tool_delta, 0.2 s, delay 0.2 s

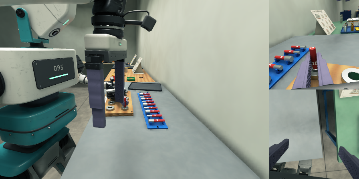R -55 141 311, 0 100 0, -19 0 -98, 128. L -51 303 739, 48 14 -87, -88 0 -48, 14. Base. Camera 367, 1 29 96, 100 -2 0

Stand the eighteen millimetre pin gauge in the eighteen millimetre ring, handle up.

L500500500500500500517 B500500500
